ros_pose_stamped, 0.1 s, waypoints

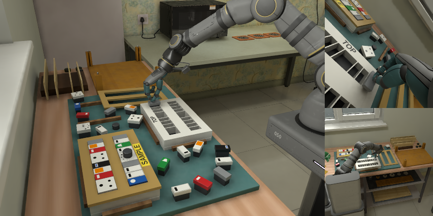R 459 -376 884, 1 -1 -100, 100 -2 1, 0, tips 13 38 102, 14 46 104, 6 37 58. Base. Camera 755 488 1321, -32 -83 -46, -93 36 0
pose: {position: {x: 0.4587, y: -0.3761, z: 0.8836}, orientation: {x: 0.713, y: 0.702, z: 0.002, w: 0.006}}
gripper: {position: 0.0000}
thumb: {thumb_x: 0.0131, thumb_y: 0.0383, thumb_z: 0.1022}
index: {index_x: 0.0138, index_y: 0.0457, index_z: 0.1043}
middle: {middle_x: 0.0055, middle_y: 0.0368, middle_z: 0.0576}
base: {forward: 0.0000, left: 0.0000, turn_left: 0.000}

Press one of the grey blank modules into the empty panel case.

pose: {position: {x: 0.4544, y: -0.3759, z: 0.8718}, orientation: {x: 0.714, y: 0.701, z: 0.003, w: 0.001}}
thumb: {thumb_x: 0.0141, thumb_y: 0.0468, thumb_z: 0.0991}
index: {index_x: 0.0163, index_y: 0.0337, index_z: 0.0994}
middle: {middle_x: 0.0055, middle_y: 0.0367, middle_z: 0.0554}
base: {forward: -0.0001, left: 0.0000, turn_left: 0.000}
